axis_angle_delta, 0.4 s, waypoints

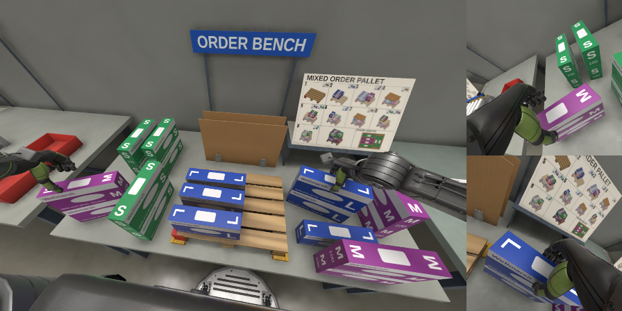R 447 -292 196, 0 -1 -100, 96 -29 0, 53, tips 15 12 124, 21 81 126, 4 80 126, -12 81 122, -27 83 111. L 304 570 252, 0 0 -100, -92 -40 0, 68, tips 15 -6 124, 21 -88 125, 3 -88 126, -13 -89 122, -27 -89 109. Base. Camera 99 12 654, 68 9 -73, 14 -99 0

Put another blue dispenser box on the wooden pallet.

right position: 0.0 0.0 0.1; gripper: 3.6; thumb: 0.0 0.1 0.0; index: 0.0 -0.4 0.0; middle: 0.0 -0.2 -0.1; ring: 0.0 -0.3 0.0; little: -0.1 0.8 -0.2
left position: 0.0 0.0 0.0; rotation: 0.79 0.61 0.00 0.1; gripper: 6.8; thumb: 0.0 0.0 0.0; index: 0.0 0.0 0.0; middle: 0.0 0.0 0.0; ring: 0.0 0.0 0.0; little: 0.0 -0.2 0.0
